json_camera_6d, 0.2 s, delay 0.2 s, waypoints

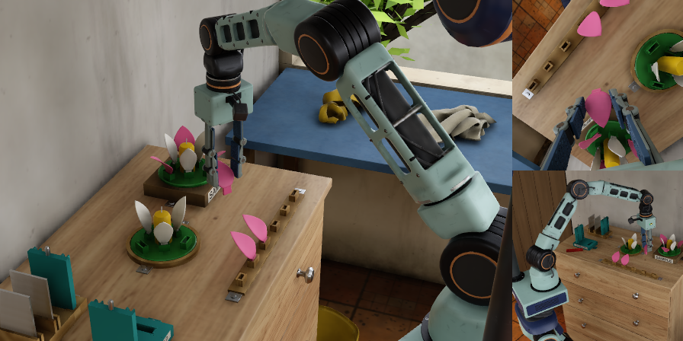R -61 0 1509, -1 85 52, -78 31 -54, 44. Base. Camera 853, 0 -87 -50
{"arm": {"position": [-0.061, 0.000, 1.509], "rotation": [0.622, 0.413, -0.665, -0.783, 0.315, -0.537], "gripper": 0.044}, "base": [0.000, 0.000, 0.000]}

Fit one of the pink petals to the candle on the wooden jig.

{"arm": {"position": [-0.154, 0.023, 1.475], "rotation": [0.247, 0.521, -0.817, -0.969, 0.121, -0.215], "gripper": 0.044}, "base": [0.000, 0.000, 0.000]}
